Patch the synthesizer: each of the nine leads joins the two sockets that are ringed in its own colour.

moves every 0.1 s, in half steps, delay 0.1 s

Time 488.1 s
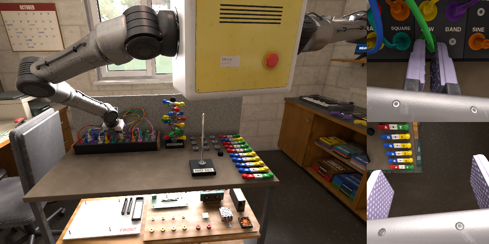C522 R612522505500600500597500524094e672488452 L411614485501588548600503492010e385524403

hold
L497504500501502499500
L497510500
L497512500
L500510500
L500512500
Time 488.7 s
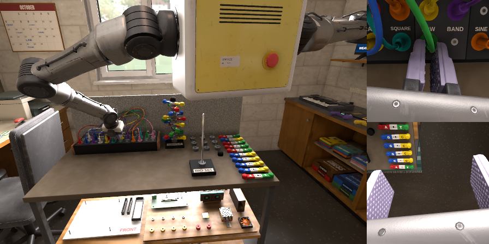C522 R612522505500600500597500524094e672488452 L410616485502587549600503491010e385525403

L500514500
L499516499499500499500
L500520497497500500500
L500522494496500502500
L501526490
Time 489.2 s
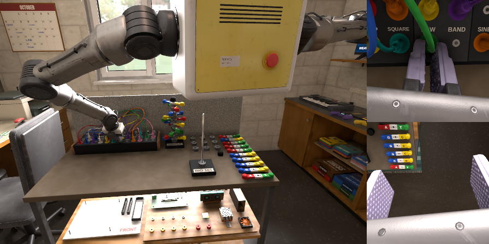C522 R612522505500600500597500524094e672488452 L410618485503587549600502491010e386526403

L501530490493500502500
L503532489
hold
L501524490
hold
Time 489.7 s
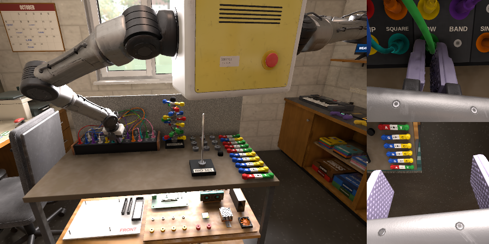C522 R611522505500600500597500524094e672488452 L410620485503587549599502490010e386527404

hold
L500514494496498502500
L500504497499498501500
L500500500
L499498501499500499510
L499496501
L499496501500500500500
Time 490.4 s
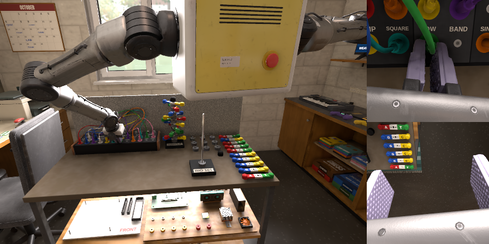C522 R612522505500600500597500524094e672488452 L410620485503587549600502491010e386527403

hold
hold
hold
hold
hold
L500474497
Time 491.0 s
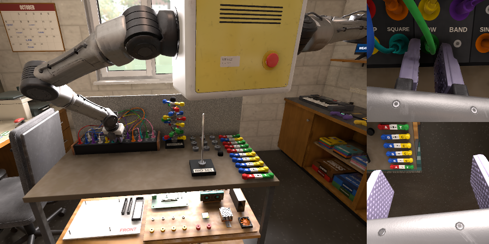C522 R612522505500600500597500524094e672488452 L410619485503587549600502491020e386527403

L500446492e484460485
L497418489e479448472
L497406486e481448462
L499402480e483450454
L501404473500500500539e486450451
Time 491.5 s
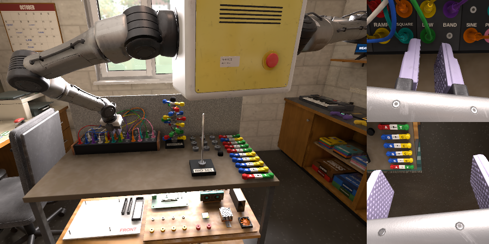C522 R612522505500600500597500524094e672488452 L410604483503587549600502491020e382518398

L502416455e488450439
L504432435
L507460413
L509482404
L509496406
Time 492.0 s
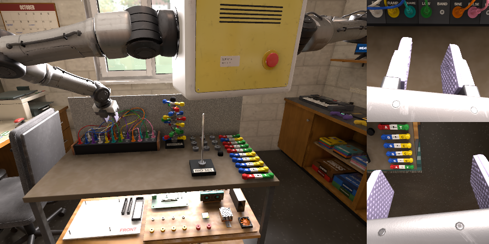C522 R612522505500600500597500524094e672488452 L410585469502587549600503491042e379505381

L508500416
L507500432
L504500446
L502500469
hold
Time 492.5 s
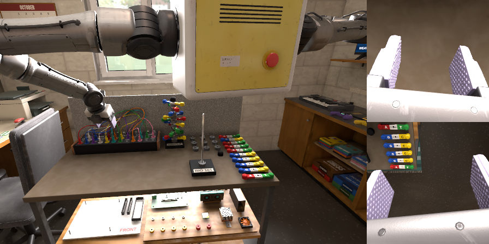C522 R612522505500600500597500524094e672488452 L412584448502587549600502491059e381497365

hold
hold
L500502500
hold
hold
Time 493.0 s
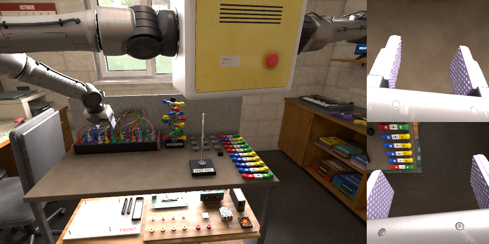C522 R612522505500600500597500524094e672488452 L412584447503587549600502491059e381497365

hold
hold
hold
hold
hold
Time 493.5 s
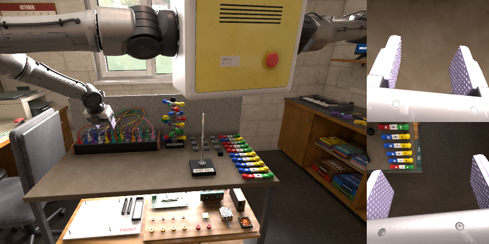C522 R612522505500600500597500524094e672488452 L412584447503587549600502491059e381497365

done
